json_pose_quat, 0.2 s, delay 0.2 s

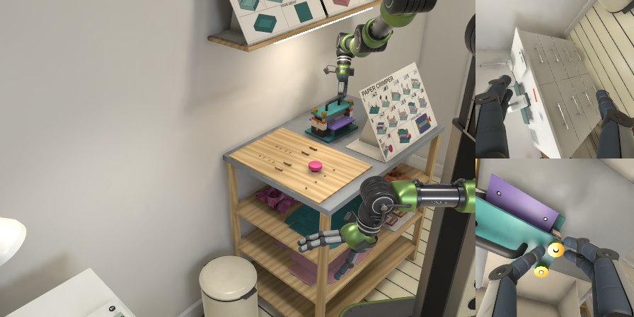R 64 -792 137, -1 -3 -100, -39 -92 3, 28, tips 0 -23 145, 12 22 147, -12 22 147. L 416 191 139, 76 -7 -65, -64 6 -76, 126, tips 0 75 145, 12 -74 147, -12 -74 147. Base. Camera 677 1037 996, -6 -85 -52, -99 10 -6
{"right": {"position": [0.064, -0.792, 0.137], "rotation": [0.017, 0.980, -0.197, -0.003], "gripper": 0.028, "thumb": [0.000, -0.023, 0.145], "index": [0.012, 0.022, 0.147], "middle": [-0.012, 0.022, 0.147]}, "left": {"position": [0.416, 0.191, 0.139], "rotation": [0.285, -0.612, 0.669, -0.310], "gripper": 0.126, "thumb": [0.000, 0.075, 0.145], "index": [0.012, -0.074, 0.147], "middle": [-0.012, -0.074, 0.147]}, "base": [0.000, 0.000, 0.000]}

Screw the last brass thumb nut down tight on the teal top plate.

{"right": {"position": [0.066, -0.794, 0.138], "rotation": [0.019, 0.959, -0.282, -0.007], "gripper": 0.017, "thumb": [0.000, -0.017, 0.145], "index": [0.012, 0.016, 0.147], "middle": [-0.012, 0.015, 0.147]}}
